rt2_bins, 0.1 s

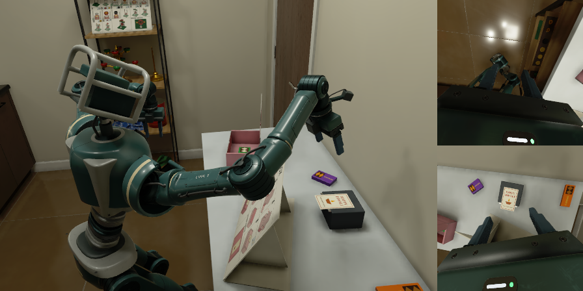R 485 -496 329, 37 -11 -92, -30 -95 -1, 78. L 333 258 158, 0 0 -100, 72 -70 0, 50. Base. Camera -325 -928 826, 57 66 -49, 73 -68 -5

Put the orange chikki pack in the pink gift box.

0 128 127 127 128 128 128 73 128 128 128 128 128 128 139 128 128 128
